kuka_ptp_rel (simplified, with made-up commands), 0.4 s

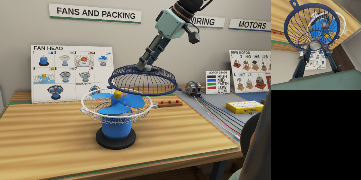R joints -26 -1 -22 117 33 45 -68, 480 141 300, 33 42 -85, -79 62 0, 44. Torso joints 330. Base. Camera -163 246 447, 93 -11 -36, -9 -99 7

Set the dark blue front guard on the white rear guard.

PTP_REL {A1 -3.62, A2 2.92, A3 4.82, A4 -1.39, A5 2.05, A6 -0.14, A7 -2.42}
GRIP(34.5)
